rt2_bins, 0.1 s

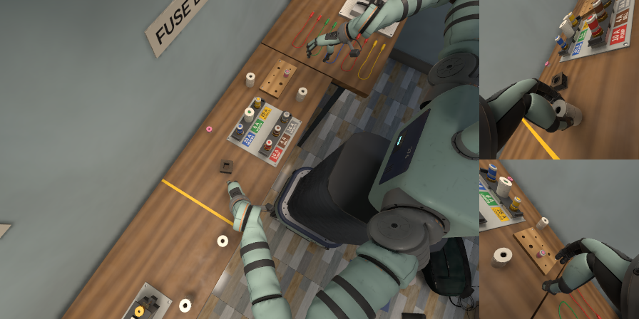R 426 -298 151, 0 0 -100, 99 16 0, 47, tips 12 10 105, 18 69 106, 3 69 106. L 431 288 56, 0 0 -100, -82 57 0, 28, tips 13 -18 104, 18 -58 105, 3 -59 105. Base. Camera 370 397 860, 14 -27 -95, -86 -51 2

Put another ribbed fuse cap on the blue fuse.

0 128 128 128 128 128 128 106 128 128 128 128 128 128 128 128 128 130 124 140 128 128 142 214 128 128 128 128 128 128 128 128 128 128 128 128
